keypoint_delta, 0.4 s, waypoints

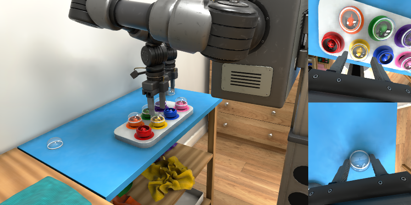R 58 460 1251, 0 100 0, 57 0 82, 53. L -10 381 849, 0 100 0, 57 0 82, 62. Base. Camera 475, -2 39 92, 100 6 0

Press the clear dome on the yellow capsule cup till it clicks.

R500500500502500504497500497 L500504500474500460528500539 B500500500
